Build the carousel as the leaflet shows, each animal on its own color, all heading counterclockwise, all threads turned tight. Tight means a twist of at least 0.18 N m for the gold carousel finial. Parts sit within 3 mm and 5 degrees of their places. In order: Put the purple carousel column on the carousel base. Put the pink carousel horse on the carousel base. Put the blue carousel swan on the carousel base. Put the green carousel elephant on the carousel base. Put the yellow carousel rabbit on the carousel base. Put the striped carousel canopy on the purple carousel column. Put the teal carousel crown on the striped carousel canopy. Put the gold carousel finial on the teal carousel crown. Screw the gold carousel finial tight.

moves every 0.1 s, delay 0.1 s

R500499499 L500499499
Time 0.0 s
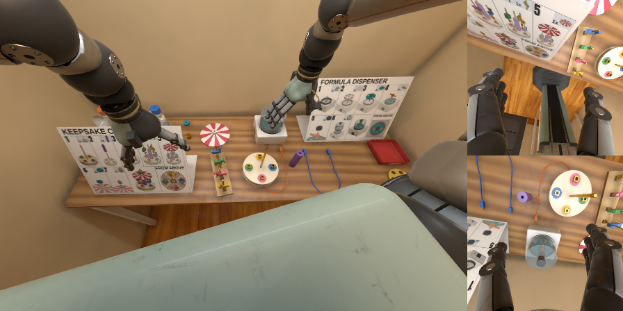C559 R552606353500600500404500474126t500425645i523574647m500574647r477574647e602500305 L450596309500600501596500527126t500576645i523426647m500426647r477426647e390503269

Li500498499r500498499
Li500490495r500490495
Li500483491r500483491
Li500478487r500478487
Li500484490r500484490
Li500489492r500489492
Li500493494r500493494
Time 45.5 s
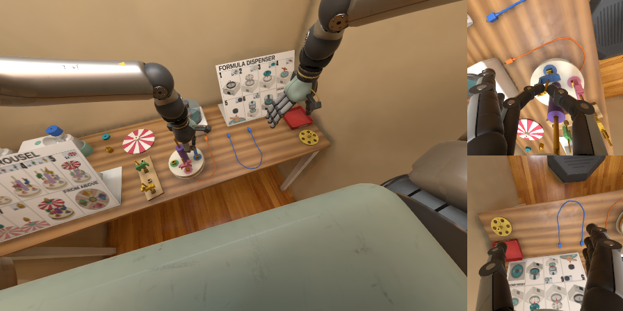C559 R552606353500600500404500474126t500425645i523574647m500574647r477574647e602500305 L460636345503599513488513402004t500513645i523415643m500491647r477421645e402537297

Lt500502500m500499500
Lt500505500m500496500
Lt500510500i500491494m500488500r500488493
Lm500490500r500483490
Lt500505500i500491494m500493500r500483489
Lt500501500i500492494r500487491
Li500493494r500491493
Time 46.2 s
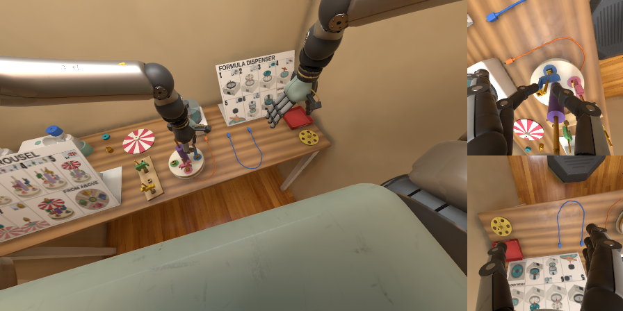C559 R552606353500600500404500474126t500425645i523574647m500574647r477574647e602500305 L460636345503599513488513402022t500521645i523407637m500482647r477407637e402537297

Lr500494495
Li500494494r500497497
Li500492493
Lr500497497
Lr500497498
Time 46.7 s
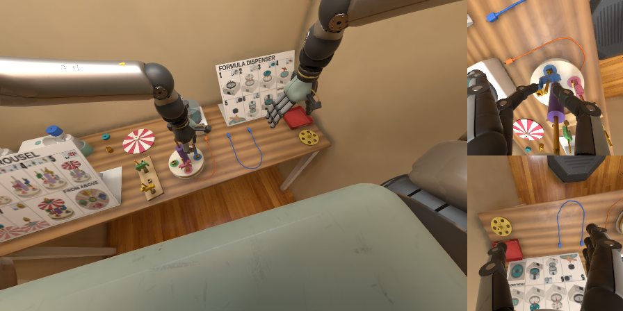C559 R552606353500600500404500474126t500425645i523574647m500574647r477574647e602500305 L460636345503599513488513402022t500521645i523401632m500481647r477401632e402537297

L499494499t500502500i500498498m500498500
L499483499r500496497
L497469499500501500500r500498498
L492456499500504500500i500499499
L484452499500507500500
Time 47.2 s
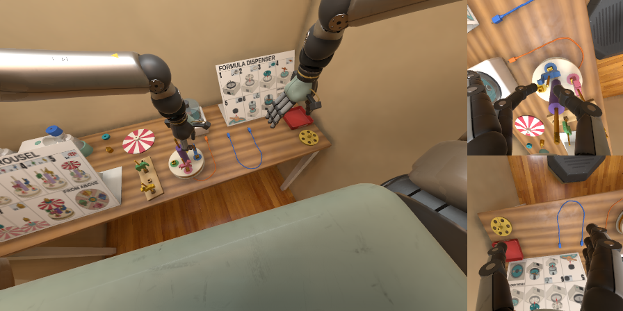C560 R552606353500600500404500474126t500425645i523574647m500574647r477574647e602500305 L459627345503599513486513402026t500523645i523399631m500479647r477398630e400530294

L477458499499510501500r500498498e488475482
L467470499499514501500e485481481
L456485500499520501500e479490479
L449501499498523501500e476500480
L448516499499523501500e478508484
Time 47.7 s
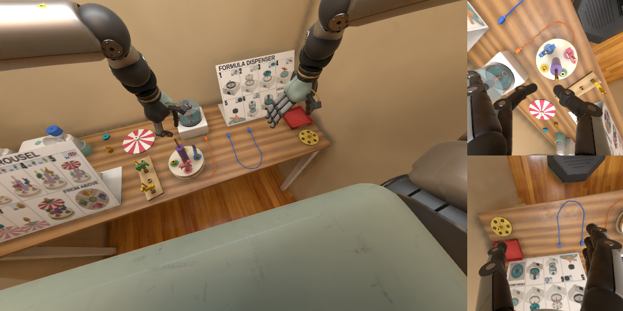C559 R552606353500600500404499474126t500425645i523574647m500574647r477574647e602500305 L442611345504599511460512409026t500523645i523399631m500479647r477400631e389522283

L450527500499523501500e480513488
L451532500499523501500e483516491
L453532499499523500500e486515492
L453531499500522500500e489515494
L459526499501519500500e491513495
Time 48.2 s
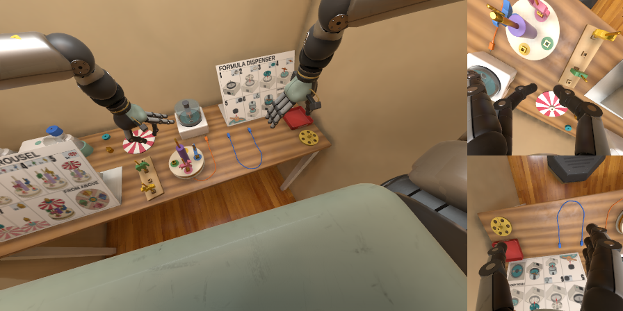C559 R552606353500600500404500474126t500425645i523574647m500574647r477574647e602500305 L415627345507600506425509434026t500523645i523399631m500479647r477400631e380530277

L470519499500514500500e493516498
L482512499500509501500e495515500
L493505499
hold
hold
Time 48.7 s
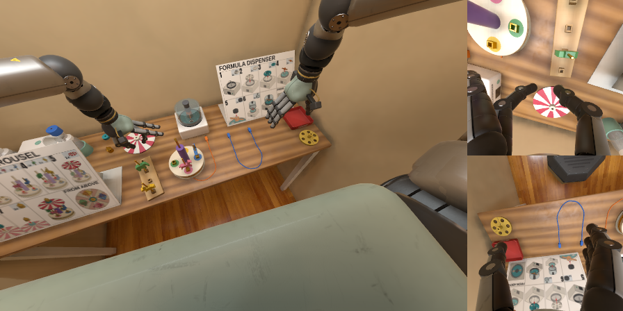C559 R552606353500600500404500474126t500425645i523574647m500574647r477574647e602500305 L404635345508600504414509449026t500523645i523399631m500479647r477400631e377535276

hold
hold
hold
L501499499
L502499499
hold
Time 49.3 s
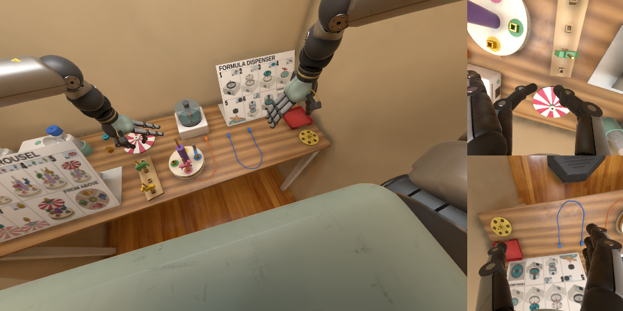C559 R552606353500600500404500474126t500425645i523574647m500574647r477574647e602500305 L404635346508600504415509449026t500523645i523399631m500479647r477399631e377535276

hold
hold
L499501490
L497503480
L496504471500501499500
L495505467
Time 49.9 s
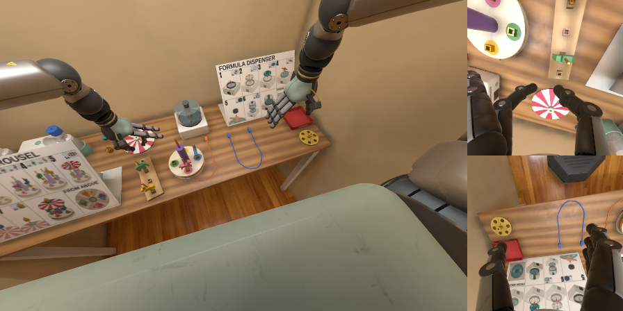C560 R552606353500600500404500474126t500425645i523574647m500574647r477574647e602500305 L403636341507600504415509449026t500523645i523399631m500479647r477400631e375535273

L496509471
L498513482
L499514490500500500500
L500512497
L501507499
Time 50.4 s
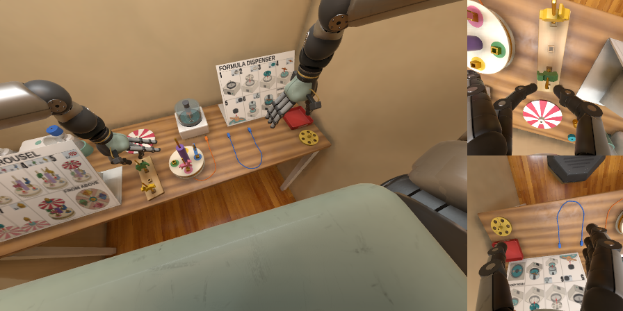C559 R552606353500600500404500474126t500425645i523574647m500574647r477574647e602500305 L402642330508600505414510450026t500523645i523399631m500479647r477399631e369539265

hold
hold
L500498498t500499500m500502500r500498498
L500499498t500496500m500506500
hold
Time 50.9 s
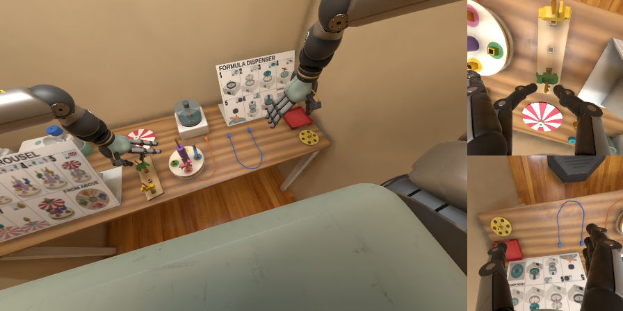C559 R552606353500600500404500474126t500425645i523574647m500574647r477574647e602500305 L402643330508600505414509450026t500523645i523399631m500479647r477400631e369540265

Lt500496500m500506500
Lt500496500m500506500
L501499498t500496500m500506500
Lt500496500m500506499e502496502
L500499499t500496500m500506499
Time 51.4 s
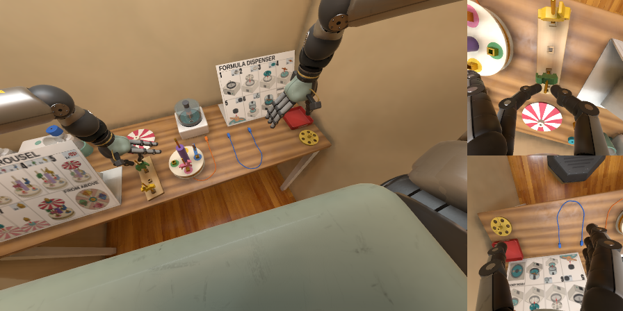C559 R552606353500600500404500474126t500425645i523574647m500574647r477574647e602500305 L402643329508600505414510450011t500517645i523399631m500489647r477400632e369539265

Lt500496500m500506500
Lt500496500
Lt500496500
Lt500498499i500499499m500504498
Lt500495498i500501501m500510495r500500499
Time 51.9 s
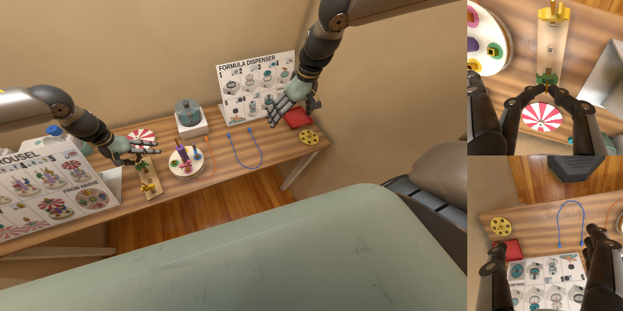C559 R552606353500600500404500474126t500425645i523574647m500574647r477574647e602500305 L402643330508600505414510450003t500514645i523399630m500493647r477400632e369538265

Lt500492496i500505504m500515492r500503503
Li500507506r500506505
Lt500491496i500508506m500514493r500506505
L500497499i500506505r500506504
L500491499i500506504r500505503
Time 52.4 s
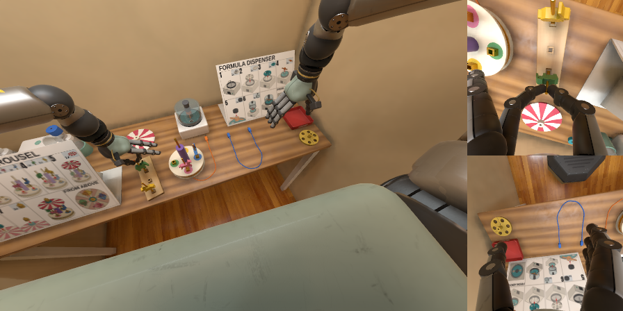C559 R552606353500600500404500474126t500425645i523574647m500574647r477574647e602500305 L402643330508600505414509450000t500513644i523406637m500495646r477406637e369538265

L501484499i500506504r500504502
L501481499r500506503
L500482499i500505503r500507504
L500489499r500507504
Lr500507503
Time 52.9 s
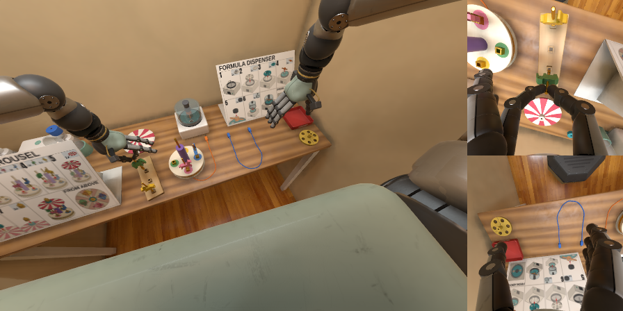C559 R552606353500600500404500474126t500425645i523574647m500574647r477574647e602500305 L402636330508600505414510450000t500513644i523413641m500495646r477414641e368535263

L500499499i500502501
hold
L501498499500501500500i500502501r500502501
L507494495500508501500
L514488491500517502500i500502501
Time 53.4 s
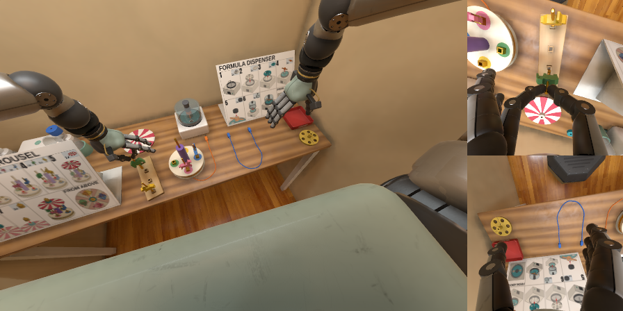C559 R552606353500600500404500474126t500425645i523574647m500574647r477574647e602500305 L402634329508600504413509451000t500513644i523416643m500495646r477422645e369534263

L522480488500528502500
L527475486500536502500e510480506
L530476488500540502500e513478510
L530481492499541502500i500502501e516480515
L528491499498541501500e520486522
